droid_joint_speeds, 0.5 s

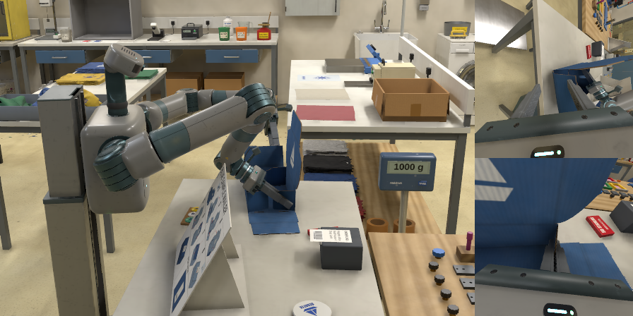R joints 114 -7 -128 120 -124 88 -32, 596 7 829, 79 -22 -58, -25 -97 2, 2. L joints 84 68 -81 88 133 -75 15, 600 353 900, 5 -75 -66, -1 -66 75, 70. Torso joints 555. Base. Camera 308 -1780 1617, 6 94 -33, 100 -7 -2

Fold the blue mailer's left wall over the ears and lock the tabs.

[0.00, 0.00, 0.00, 0.00, 0.00, 0.00, 0.00, 1.00, 0.02, 0.02, -0.08, 0.49, -0.27, 0.56, 0.41, 0.45, -0.001, 0.000, 0.000, 0.000]
